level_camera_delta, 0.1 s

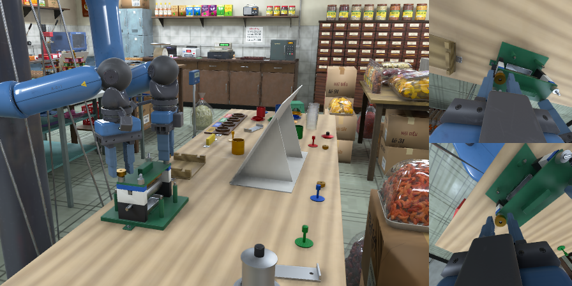R -221 314 847, 0 100 0, 80 0 59, 31. L -129 316 976, 0 100 0, -16 0 -99, 31. Base. Camera 1273, 0 28 96, 100 -1 0

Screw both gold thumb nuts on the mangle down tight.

R499500500500500500469 L500500500500500500469 B500500500
